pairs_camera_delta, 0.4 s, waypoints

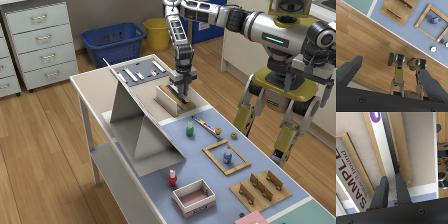R 66 -80 1588, 1 79 61, 87 -30 38, 15. L 432 -52 1133, 1 80 61, -73 -41 54, 110. Base. Camera 950, -1 -80 -61

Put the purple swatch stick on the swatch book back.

R: position x=+4 y=-22 z=+29 rotation rx=-0.2 ry=-0.7 rz=-0.6 grip=-15 | L: position x=-1 y=-1 z=+1 | base forward=+0 left=+0 turn_left=+0.0
